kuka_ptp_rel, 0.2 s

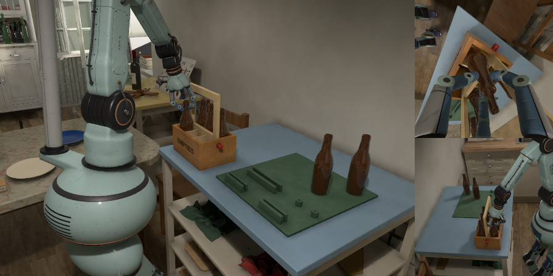R joints -7 -1 132 -20 30 46, 381 7 203, 27 -13 -96, 88 -38 30, 24, tips 0 -19 146, 18 10 145, -17 9 145. Torso joints 292. Base. Camera -635 -735 596, 78 49 -39, 53 -85 1

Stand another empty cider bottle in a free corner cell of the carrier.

PTP_REL {A1 0.12, A2 0.81, A3 0.44, A4 -0.70, A5 -1.20, A6 0.71}
GRIP(8.7)
